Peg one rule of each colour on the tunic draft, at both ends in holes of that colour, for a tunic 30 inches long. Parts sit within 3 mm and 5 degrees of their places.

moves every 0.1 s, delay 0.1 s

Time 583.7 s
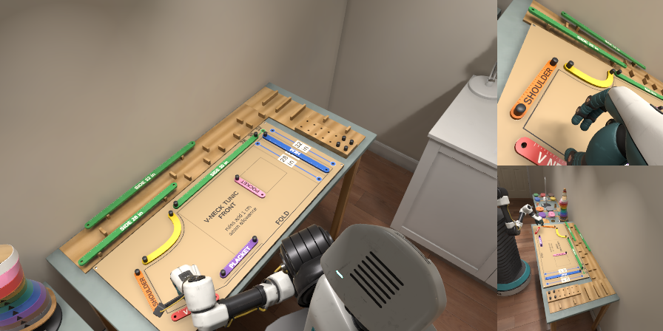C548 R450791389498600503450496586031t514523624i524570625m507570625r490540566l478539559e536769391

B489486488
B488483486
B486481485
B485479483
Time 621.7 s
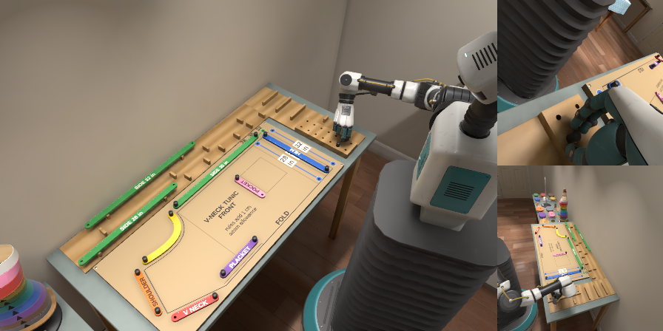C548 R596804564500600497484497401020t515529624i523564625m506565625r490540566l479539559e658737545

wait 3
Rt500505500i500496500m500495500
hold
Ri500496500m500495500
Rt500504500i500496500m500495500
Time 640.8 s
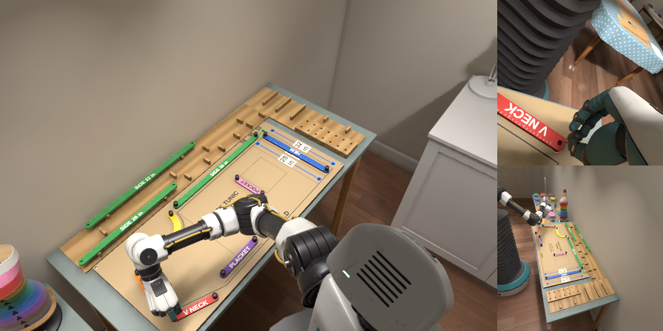C548 R442795378502600497551497414008t515536624i524558625m506559625r490543556l478542551e501740421

R501505500
R501504499
R501504498
R501505499
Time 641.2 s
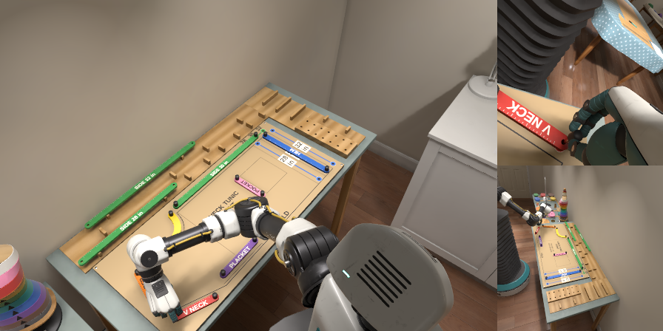C548 R443797378502600497551497414008t515536624i524558625m506559625r490543556l478542551e501742420

R500504500
R499501501
R500500501
R500502500
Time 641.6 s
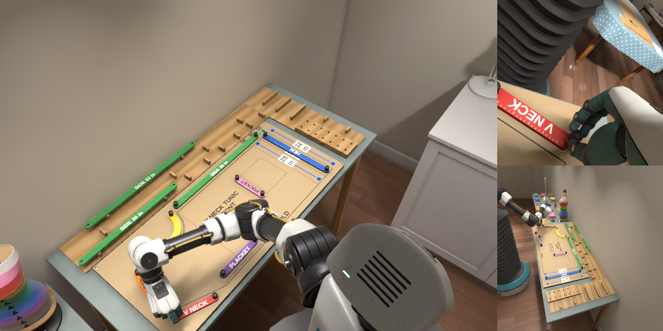C548 R443799378502600497551497414008t515536624i524558625m506559625r490543556l478542551e502743419

R501503499
R500499499
hold
R500498500
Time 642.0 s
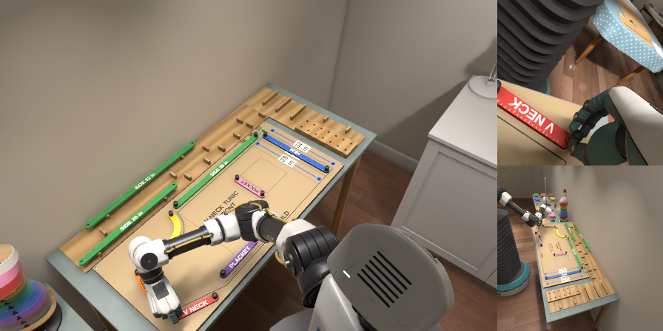C548 R443800378502600497551497414008t515536624i524558625m506559624r490543556l478542551e502744419

R501498499
hold
hold
hold
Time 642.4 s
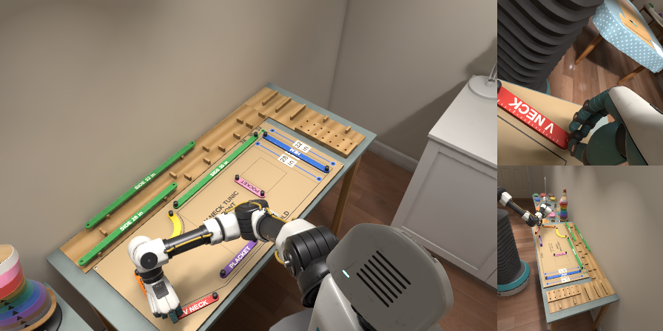C548 R443800378502600497551497414008t515536624i524558625m506559624r490543556l478542551e502743419

R500501499t502514495i498492497m500493497
R500504500t502515495m500492497
R500506500
R500508500t502515495i498492497
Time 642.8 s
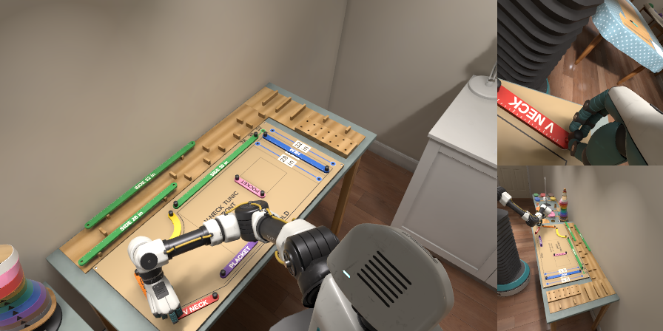C548 R442801378502600497551496414007t515536623i524558624m506559624r490543556l478542551e502744419

R500508500
R500508500
R501508500
R501508500
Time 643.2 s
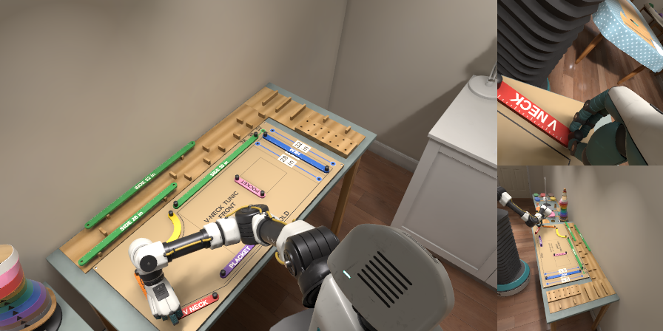C548 R442803378502600497551496414007t515536623i523558624m506559625r490543556l478542551e502746417

hold
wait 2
R500501499t501511497i499494498m500494498
R500498499t500504499i500498499m500498499
R501489499t500499500i500501500m500501500
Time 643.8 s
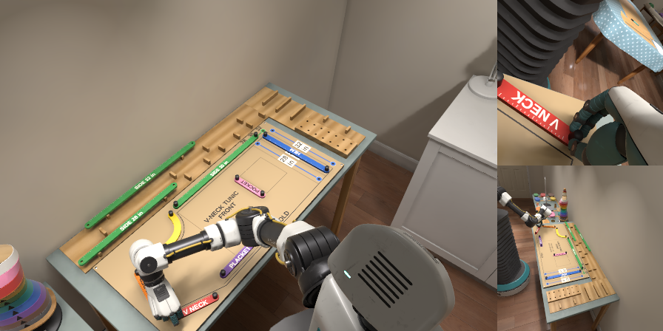C548 R442805378502600497551496414007t515536623i523558624m506559625r490543556l478542551e502747416

R500480500t500497500i500503500m500503500
R495481503t500497500i500504500m500504500
R490489505
R490497505t500498500r500499501l500499501
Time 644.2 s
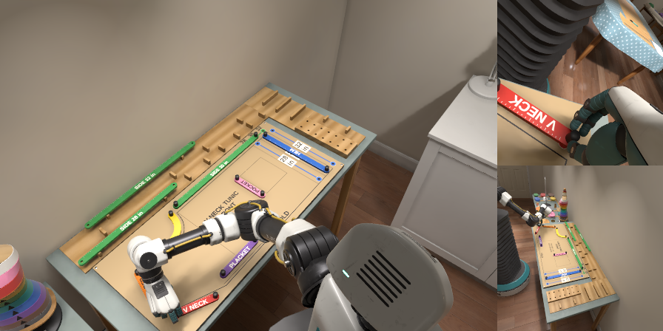C548 R442799379502600497551497414013t515533624i524561625m506561625r490543556l478542551e501743419

R493500503t500497500i500501500m500502500r500497503
R496500501i500502500r500498506l501498505
R499499500i500502501r500499504l501499504
Rr500500503l501498504
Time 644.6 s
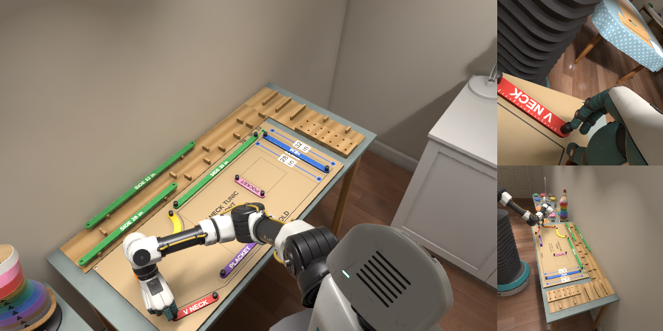C548 R438799381502600497551496414018t515530624i524563625m506564625r490540559l478540553e499744417

Rt500499501r500500502l500500504
Rl500500504
Rr500500502
R501501499500500501500r500500502
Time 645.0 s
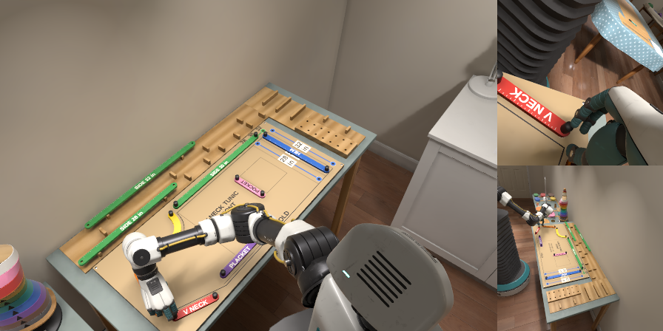C548 R438799381502600497551496414021t514529625i524565626m506565625r490540563l479539558e499744417

R501503499r500500502
R501504500r500500502
R500504500
R500504500
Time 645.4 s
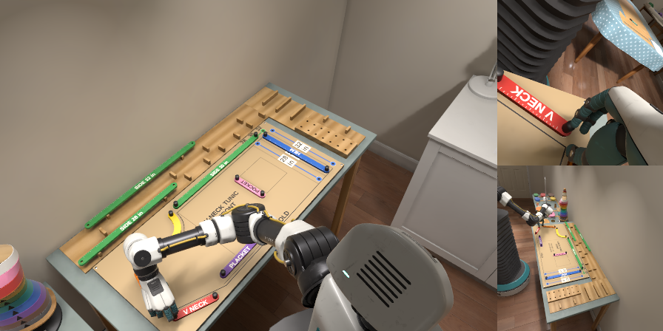C548 R438801381501600497551497414021t514529625i524565625m506565625r490540565l479539560e499744417

R499506501500500500500
R499508502
R499509502
hold
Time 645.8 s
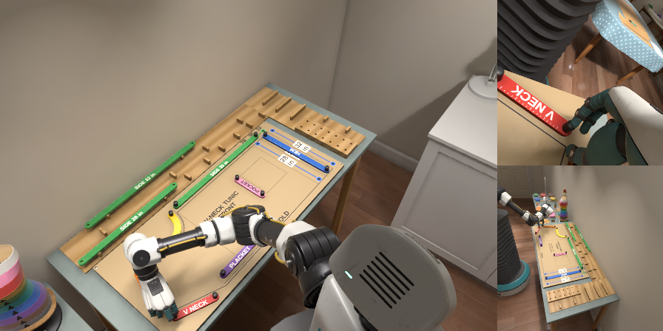C548 R438801381502600496551496414021t514529625i524565625m506565625r490540566l479539560e498745416

hold
R500499501t501494500i500505501m500506501
R501488500i500507501
R503476497i500507500
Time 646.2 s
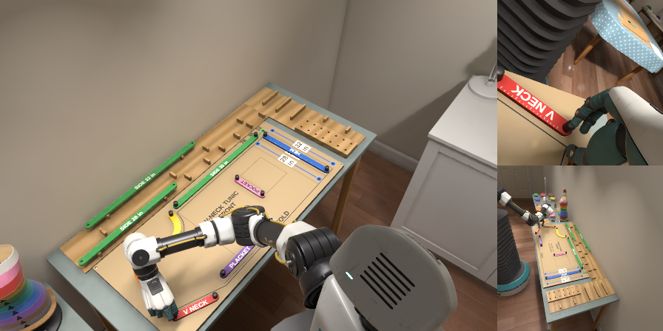C548 R438801381502600496551495414023t515528625i524566625m506566625r490540566l479539560e498745416

R507465493i500502500
R513459488
R520456484
R522458482
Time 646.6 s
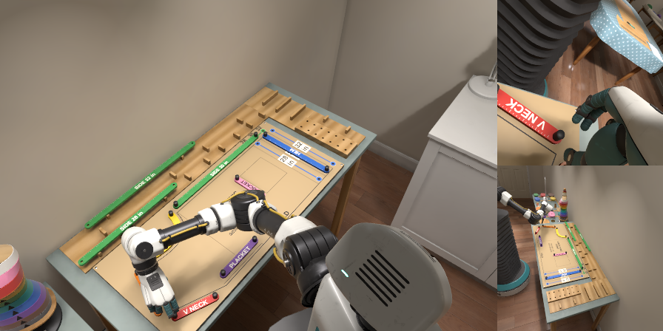C548 R440789379501600497551497414033t515523625i524572626m506570626r490540566l479539560e499735424

R521464483
R516472486
R511480490
R505489494
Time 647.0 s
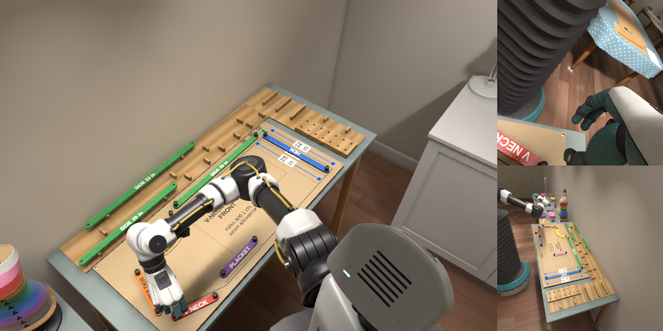C548 R449775373501600497551497414033t515523625i524571626m506570626r490540566l479539560e498714435

R502496497
hold
R500499499
hold
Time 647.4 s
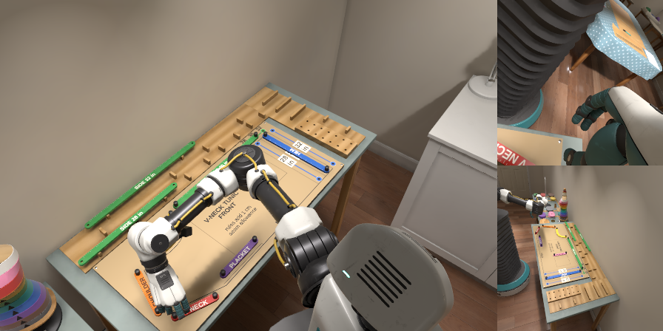C548 R450773372501600497551497414033t515523625i524571626m506570626r490540566l479539560e497708436

hold
hold
R499499499
hold
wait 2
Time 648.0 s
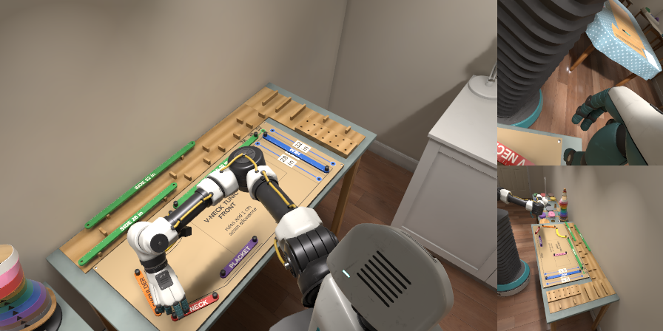C548 R450773372501600497551497414033t515523625i524571626m506570626r490540566l479539560e498709436

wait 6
R500498498
hold
hold
hold
hold
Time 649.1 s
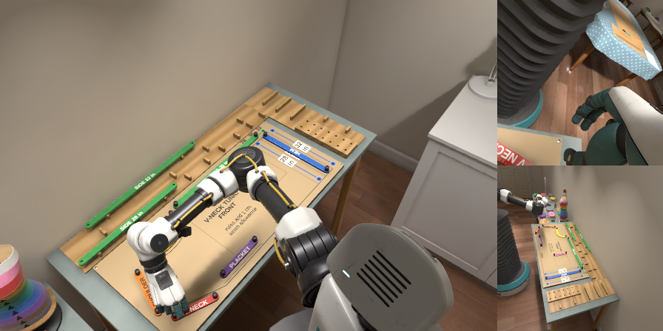C548 R450773372501600497551497414033t515523625i524571626m506570626r490540566l479539560e498709436

hold
hold
hold
hold
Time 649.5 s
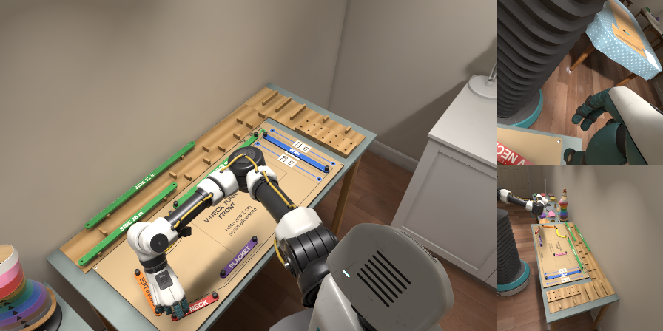C548 R450773372501600497551497414033t515523625i524571626m506570626r490540566l479539560e498709436

done
